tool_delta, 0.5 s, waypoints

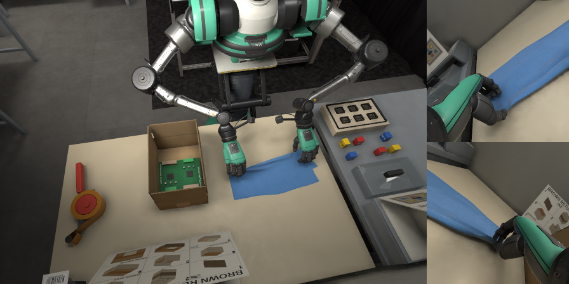R 104 876 389, 8 96 -26, 30 -28 -91, 0, tips 17 45 122, 22 59 125, 5 58 125, -12 53 121, -27 56 109. L 360 889 466, 2 100 -5, -29 5 96, 37, tips 15 -20 124, 21 -72 126, 4 -73 125, -13 -73 122, -28 -75 110. Base. Camera 1711, 0 86 51, 100 0 0

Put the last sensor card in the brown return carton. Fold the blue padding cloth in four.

R500500500t504530482i498479491m500490496r500500500l500500500 L500501510500500500499t500499500i500500500m500500500r500500500l500500500 B500500500
